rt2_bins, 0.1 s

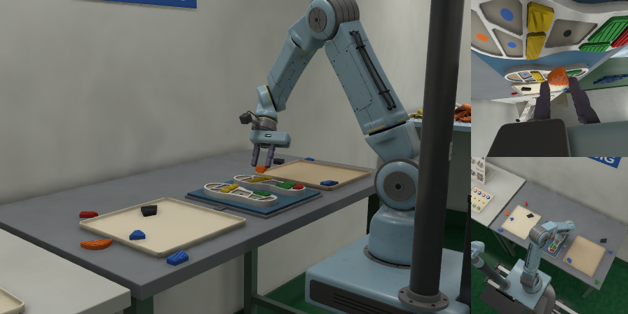R 462 24 89, -16 53 -83, -96 -27 1, 28. Base. Camera -365 1087 382, 63 -75 -20, -76 -65 0

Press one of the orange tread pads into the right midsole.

0 143 142 127 128 128 113 192 128 128 128
